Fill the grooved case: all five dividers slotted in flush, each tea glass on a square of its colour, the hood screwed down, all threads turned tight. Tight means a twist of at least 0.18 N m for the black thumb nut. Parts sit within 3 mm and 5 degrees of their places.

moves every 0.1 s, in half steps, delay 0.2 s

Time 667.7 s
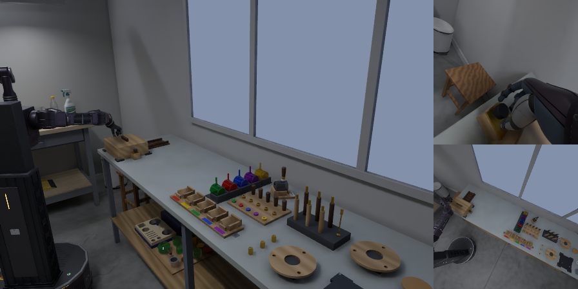C518 R307661814500600500554500584009t497524604i527553605m506537559r492535552l482534547e310605729

Rt514510499i493489496
hold
Rt514510498i493490495
Rt513511497i493489495
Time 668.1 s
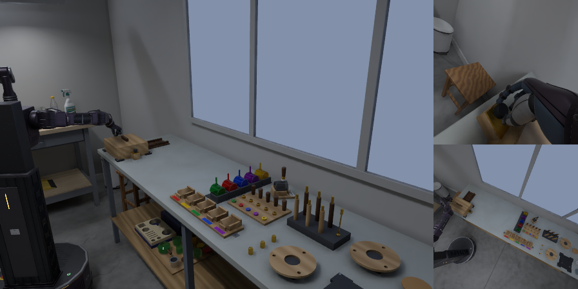C518 R307661814500600500554500584004t500527604i525549605m506537559r492535552l482534547e310605729

Rt513513496
Rt513514495i494488494
Rt513516494
Ri496486494
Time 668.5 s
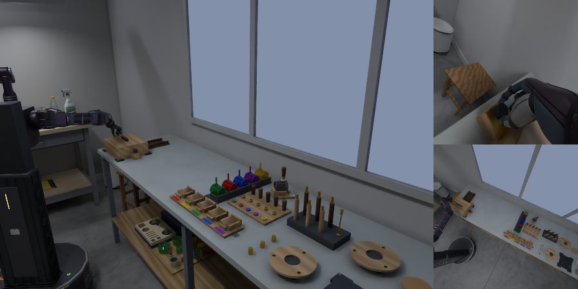C518 R307661814500600500554500584009t504523604i520553605m506537559r492535552l482534547e310605729

Rt510517494i498485495
Rt504500499i497501500
Rt502497499i499504500
Rt501496500i500505500
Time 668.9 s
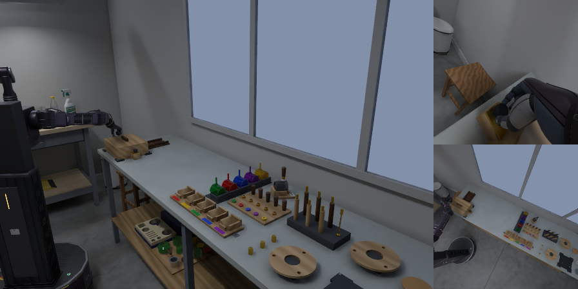C518 R307662814500600500554500584012t512521604i513555605m506537559r492535552l482534547e311605729

Rt497497500i502503500
Rt490500500i508500500
R498500498t485504500i513495500
Rt485508500i513493500
